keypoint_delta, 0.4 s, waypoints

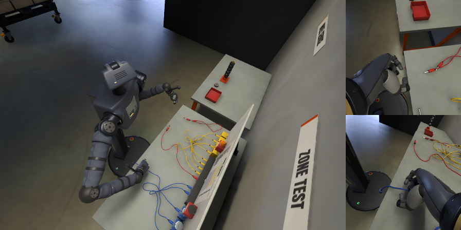R -119 1289 388, -28 94 20, 57 -1 82, 16, tips 17 25 106, 17 69 107, 6 43 74, -10 40 66, -22 39 60. L 162 1173 947, 30 79 -53, -34 -43 -83, 14, tips 17 -27 107, 17 -67 108, 6 -44 74, -10 -40 66, -21 -39 59. Base. Camera 1311, 9 82 57, 99 -11 0

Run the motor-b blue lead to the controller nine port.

R500500500504499504497499495t500504500i500496500m500500499r500500500l500500500 L500500500502502504499498496t500500499i500500501m500500500r500500500l500500499 B500500500
